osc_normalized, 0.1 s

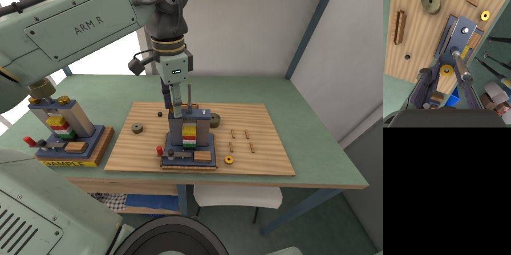R 566 -81 180, 0 -1 -100, -100 -8 0, 33. Base. Head -17 47. Camera 232 -24 454, 65 -20 -73, -30 -95 0

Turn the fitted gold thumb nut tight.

[0.003, 0.001, 0.000, -0.001, -0.001, 0.311, 0.45, 0.000, 0.000, 0.000, 0.000, 0.000]
